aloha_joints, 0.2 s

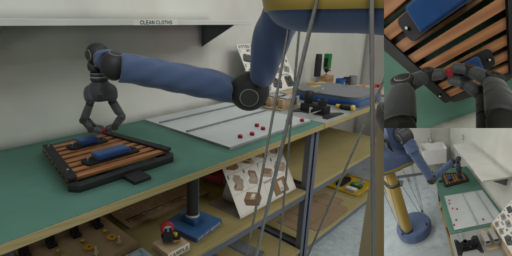R joints 15 8 -12 91 36 -109 -53, 747 -266 837, -1 0 -100, 88 47 -1, 5, tips 0 -16 158, 15 15 160, -15 10 160. Torso joints 925. Base. Camera 82 763 1199, 30 -91 -28, -95 -32 0
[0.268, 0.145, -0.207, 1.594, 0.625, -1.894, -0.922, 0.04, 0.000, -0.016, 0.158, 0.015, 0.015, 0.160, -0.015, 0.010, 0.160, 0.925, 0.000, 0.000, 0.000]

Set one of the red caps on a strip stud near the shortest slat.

[0.339, 0.101, -0.216, 1.496, 0.605, -1.852, -0.917, 0.00, 0.000, -0.014, 0.157, 0.015, 0.012, 0.159, -0.015, 0.008, 0.159, 0.925, 0.000, 0.000, 0.000]
